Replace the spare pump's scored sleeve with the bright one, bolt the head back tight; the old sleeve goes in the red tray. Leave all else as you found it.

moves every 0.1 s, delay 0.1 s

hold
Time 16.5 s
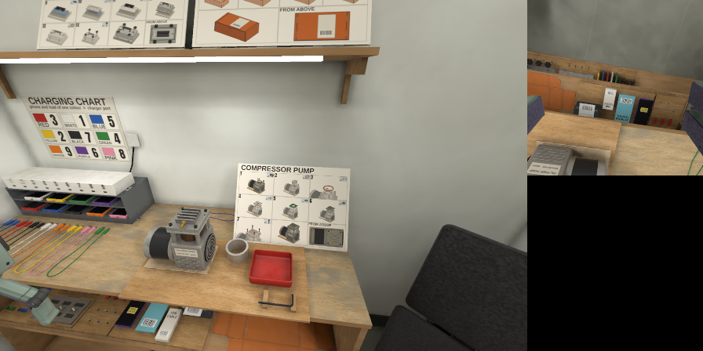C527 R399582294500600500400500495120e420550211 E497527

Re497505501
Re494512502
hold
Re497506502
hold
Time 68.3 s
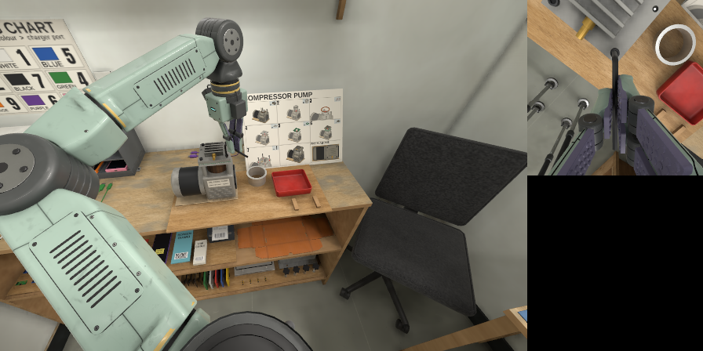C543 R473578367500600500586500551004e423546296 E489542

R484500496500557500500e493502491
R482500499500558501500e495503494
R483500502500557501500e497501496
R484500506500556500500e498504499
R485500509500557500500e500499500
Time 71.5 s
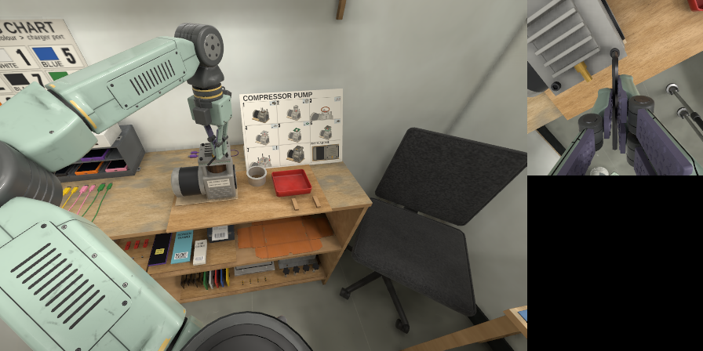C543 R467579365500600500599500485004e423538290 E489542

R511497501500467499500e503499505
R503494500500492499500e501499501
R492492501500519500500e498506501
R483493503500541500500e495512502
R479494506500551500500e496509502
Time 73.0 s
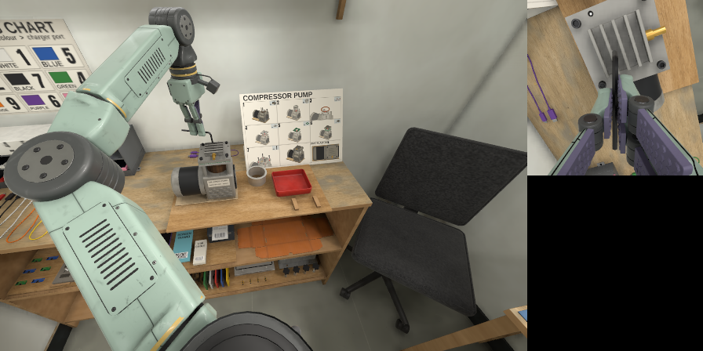C543 R446574389501600499462500408004e432548308 E489542

R500500523501554501500
R505501518501554500500
R509503513501553500500
R507503508501537501500
R501503505501515501500
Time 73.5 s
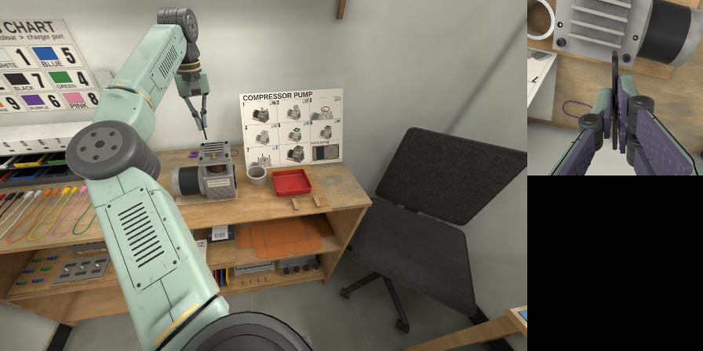C543 R448576399501600500402501479004e440549316 E489542

R498502502
hold
hold
R494505499500498500500
R489509498500497500500
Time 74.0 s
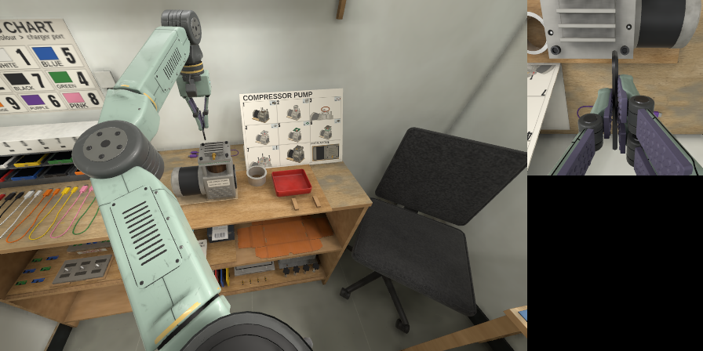C543 R447576400500600500401500484004e440549316 E489542

R491508499
R498505500
R501504500
R500505500
R500504500
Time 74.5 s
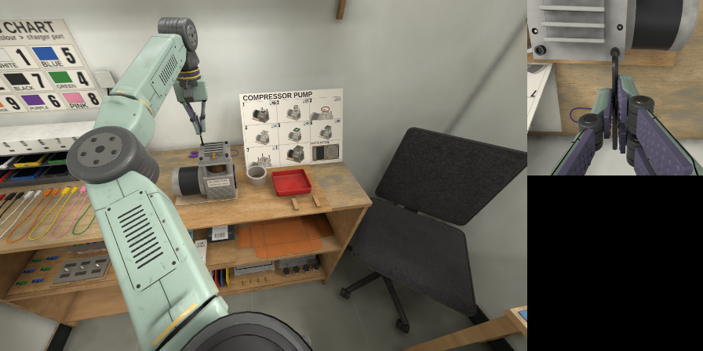C543 R445580399500600500402500482004e438551315 E489542

hold
hold
R493501497500475500500
R486500493500450500500
R484500489500440499500
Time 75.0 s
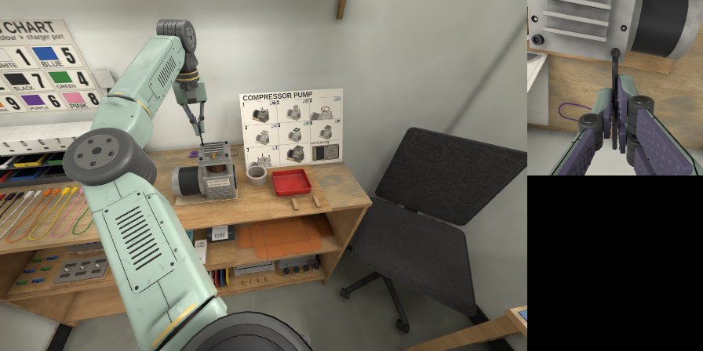C543 R442581398500600501414500449004e436551313 E489542

R487500486499440500500
R491500483499441500500
R495500482499440500500
R499500481499440500500
R503500481499439500500
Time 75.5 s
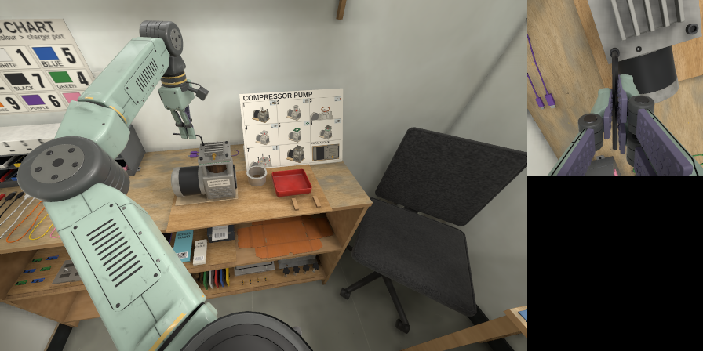C543 R437581389500600501508501400004e428550304 E489542

R507500483499440499500
R511500484499440499500
R514500488499441499500
R517500491500439500500
R518500495500440499500
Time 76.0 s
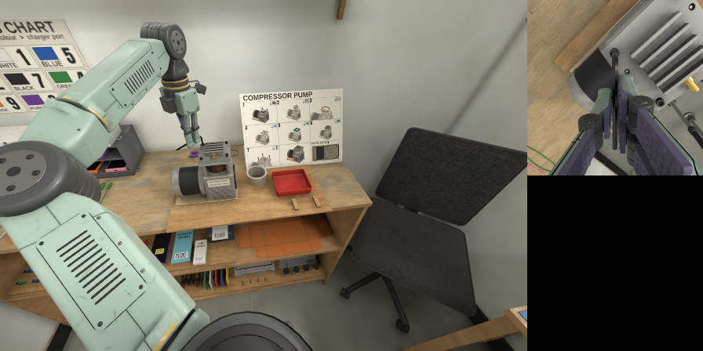C543 R444581381499600500597501475004e424546297 E489542

R519500499500439499500e503493499
R518500503500440499500
R518500507500440500500
R515500511500441500500
R513500514501441499500
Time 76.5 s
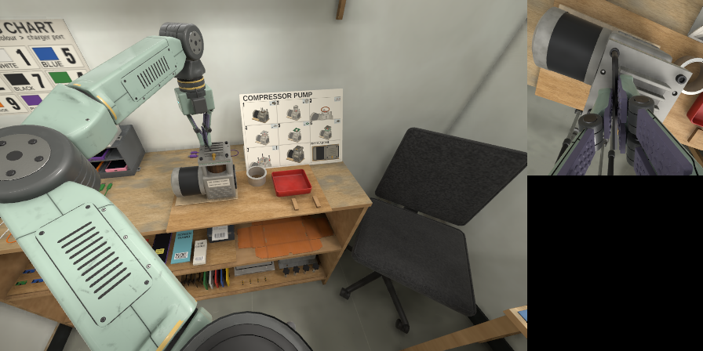C543 R453581384500600499574501568004e429540300 E489542

R509500516501440499500
R506500517501441500500
R501500518501441501500e511503514
R497500519501440501500e511506515
R493500518501441500500
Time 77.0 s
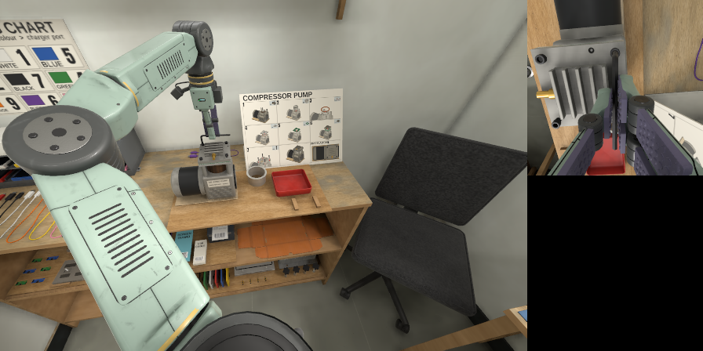C543 R455580394500600500460501592004e436539307 E489542

R491499515501445500500
R494497508501469501500
R499494501501497501500
R505494493501525501500
R508497487500546500500
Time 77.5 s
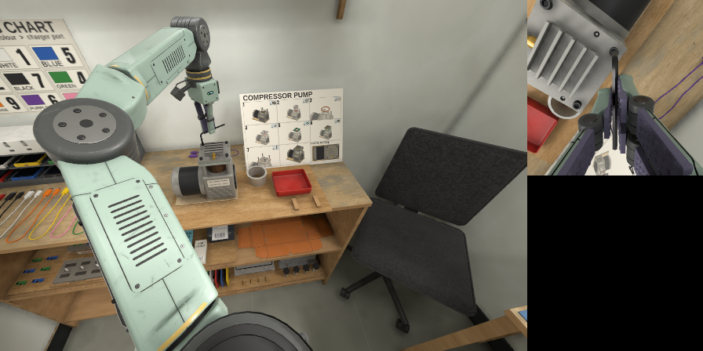C543 R454579395500600501448499585004e439538308 E489542

R507500484499556500500
R503500482499557500500
R500500482499557500500
R496500483500558500500
R493500484500558500500
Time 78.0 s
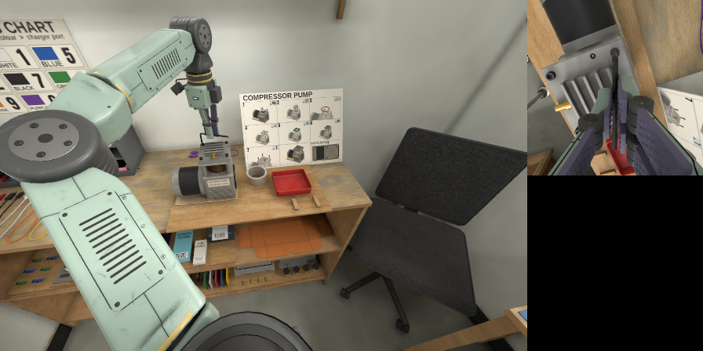C543 R455579387500600501540499592004e431540302 E489542

R489500485499557500500
R486500489499557500500
R485501492499557500500
R483501495500557500500
R483500499500558500500
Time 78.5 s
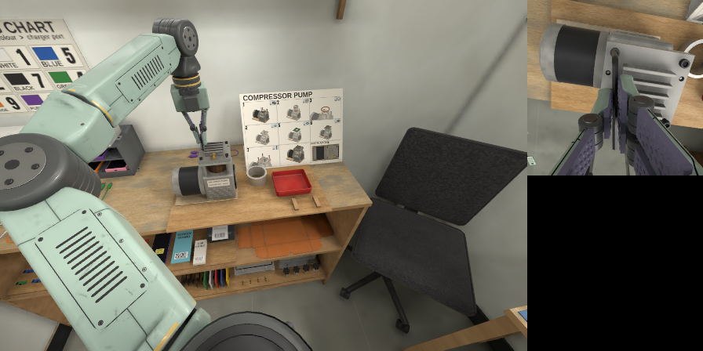C543 R446579381500600500600500499004e425545298 E489542

R482500503500557501500
R484500506500557501500
R486500509500557500500
R487500513500558500500
R491500515500558501500
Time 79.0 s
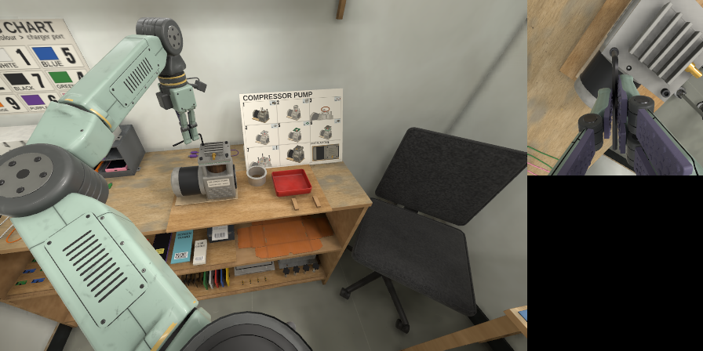C543 R438579386501600500547500412004e426549302 E489542

R494500517500557501500
R498500518501556500500
R500500517501554500500
R501500510501534501500
hold
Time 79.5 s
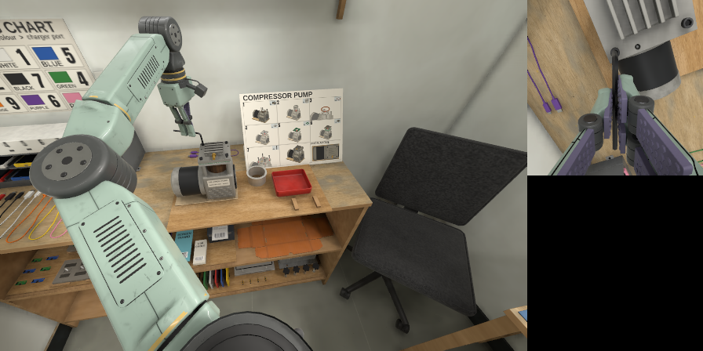C543 R438579393500600500467500406004e432550309 E489542

hold
R499500500500500500500
R500500500
hold
R500501500
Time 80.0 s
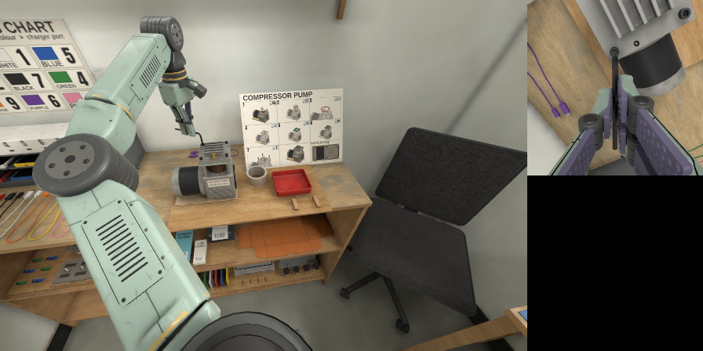C543 R438579393500600500467500406004e432550309 E489542

R500503500
R500505500
R500505500e498498497
R500504500e499496498
hold
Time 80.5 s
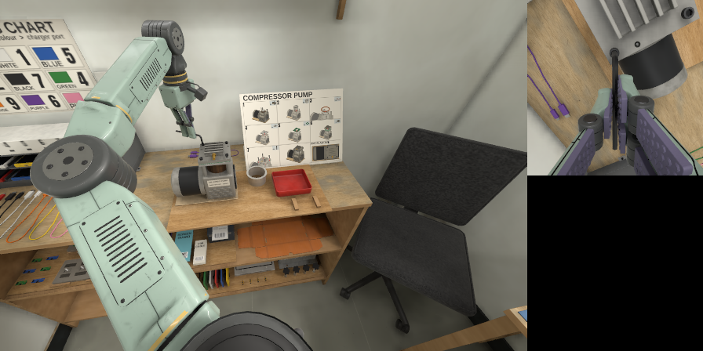C543 R438581393500600500467500406004e431550308 E489542

hold
R499501493500476500500
R499500485500452500500
R502500482500443500500
R505500483499442499500
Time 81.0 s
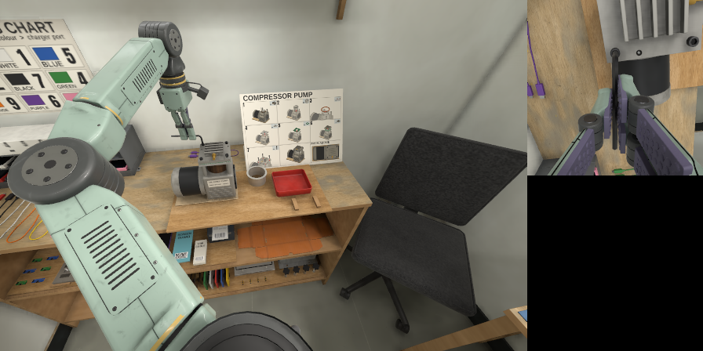C543 R438581387499600501533501406004e427549303 E489542

R509500484499442499500
R512500487499443499500
R515500490500442499500
R517500493500442499500
R518500497500443499500
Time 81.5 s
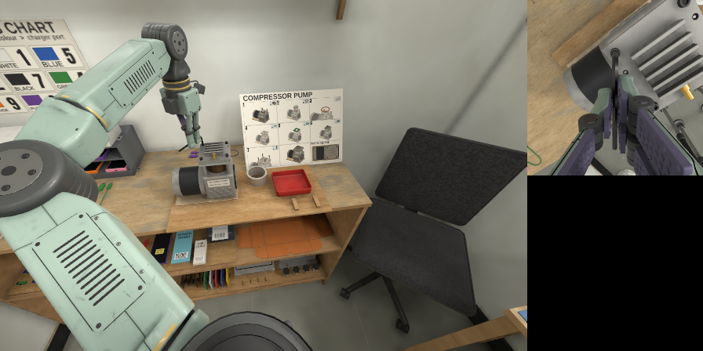C543 R445581381499600500599501484004e424545297 E489542

R518500501500443499500
R518500505500442499500
R516500508500443499500
R514500511501442500500
R512500514501441500500e512494510
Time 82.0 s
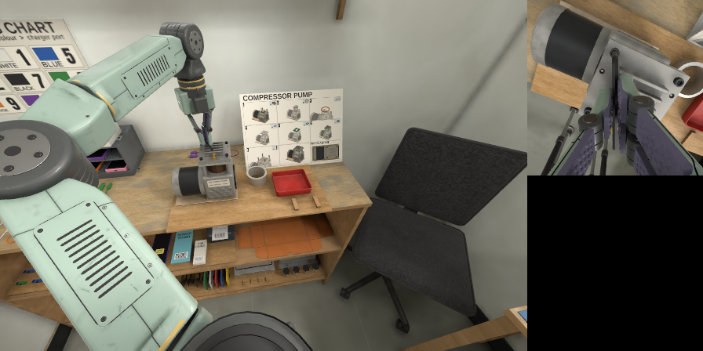C543 R454581385500600500561501579004e430538299 E489542

R508500516501442500500e510503514
R505500518501443500500e511503514
R501500518501442500500
R497500518500442500500
R493500517500442500500
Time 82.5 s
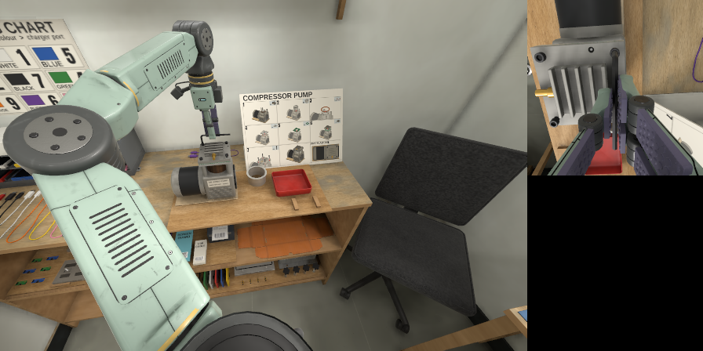C543 R455580394501600499460501592004e437538307 E489542

R491500514501447501500
R494497508501468501500
R499494501501496501500
R504494493501526500500
R508497487500547500500
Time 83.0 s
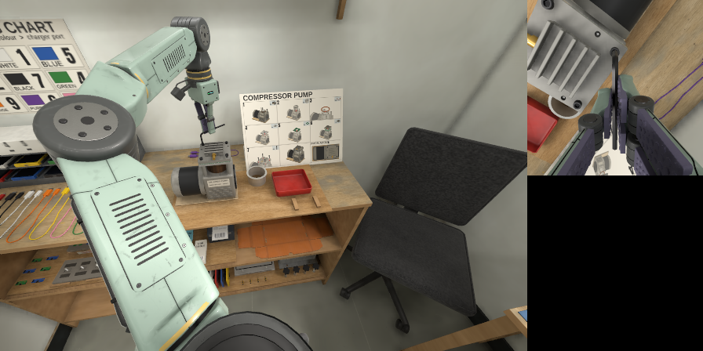C543 R454579395500600501449499586004e439537308 E489542

R507500484499555500500
R504500483499556500500
R500500483500556500500
R496500483500556500500
R492500484499557500500
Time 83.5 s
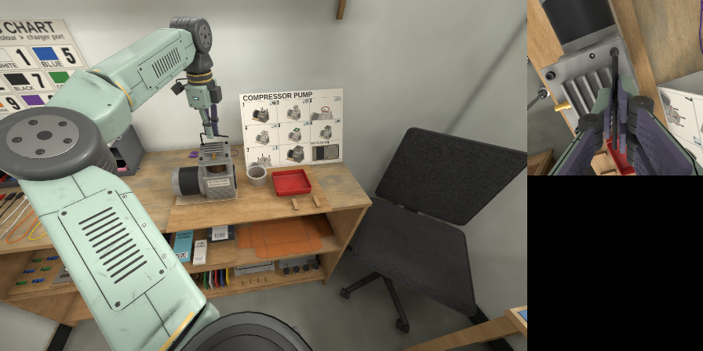C543 R455579387500600501539500592004e432539302 E489542

R489500486499558500500
R487500489499558500500
R485500491500557500500
R483500495500556500500
R482500499500558500500
